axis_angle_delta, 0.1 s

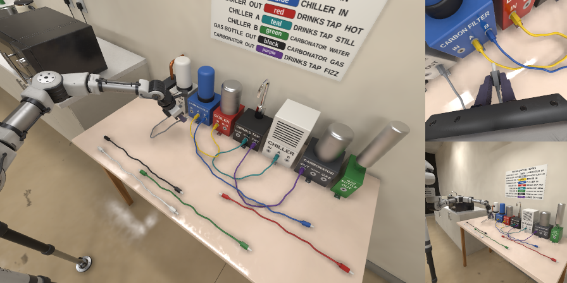R 914 -124 117, 40 -17 -90, -36 -93 1, 18. Base. Camera 372 -656 829, 54 35 -76, 57 -82 3

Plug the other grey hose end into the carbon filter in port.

position: 3.3 2.8 -2.4; rotation: 0.01 -0.04 1.00 13.1; gripper: 0.0
base: 0.0 0.0 0.0
